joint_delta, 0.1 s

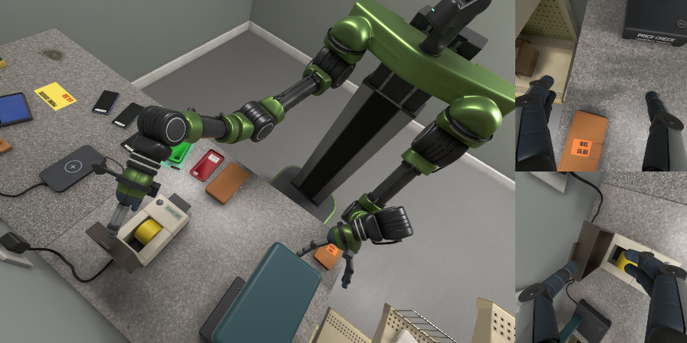R joints 5 71 54 28 -65 137, 909 -238 204, 48 -1 -88, -72 -57 -39, 67, tips 0 -43 146, 12 41 147, -12 42 147. L joints 2 24 131 34 -111 112, 592 201 82, 57 16 -80, 22 -98 -4, 126, tips 0 75 145, 12 -74 147, -12 -74 147. Torso joints 470. Camera 917 32 774, -50 -22 -84, -67 71 21

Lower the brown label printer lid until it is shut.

R481548377442616580501t500499500i500501500m500500500
